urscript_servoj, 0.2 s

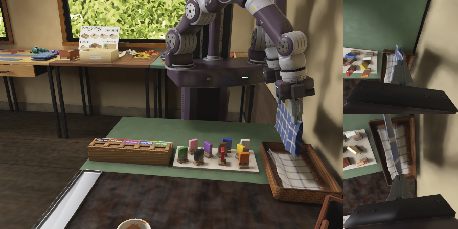R joints -25 43 9 79 9 38 38, 524 55 206, 12 17 -98, 31 93 20, 2. L joints -24 -6 49 106 -21 33 23, 339 117 206, 7 19 -98, 33 92 20, 2. Torso joints 671. Base. Camera 1214 -479 525, -91 20 -36, 21 98 0
servoj([-0.4433, 0.7558, 0.1487, 1.3866, 0.1583, 0.6697, 0.6550]) # right
rq_move(250) # right
servoj([-0.4128, -0.0979, 0.8610, 1.8434, -0.3752, 0.5833, 0.3940]) # left
rq_move(249) # left
set_torso([0.671])
set_base([0.000, 0.000, 0.0000])

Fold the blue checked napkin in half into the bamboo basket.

servoj([-0.4433, 0.7647, 0.1447, 1.3750, 0.1573, 0.6752, 0.6563]) # right
rq_move(251) # right
servoj([-0.4062, -0.0919, 0.8583, 1.8375, -0.3752, 0.5851, 0.3872]) # left
rq_move(247) # left
